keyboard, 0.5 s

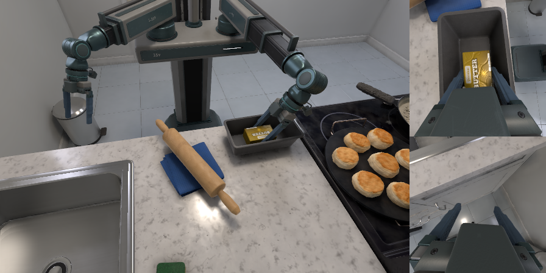R -452 573 572, -16 87 -47, -95 -1 31, 80. L 207 576 503, -46 88 -10, -23 0 97, 62. Camera 607, 2 76 65, 100 -2 0

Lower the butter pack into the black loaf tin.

R> r25 w1 L> r25 z6
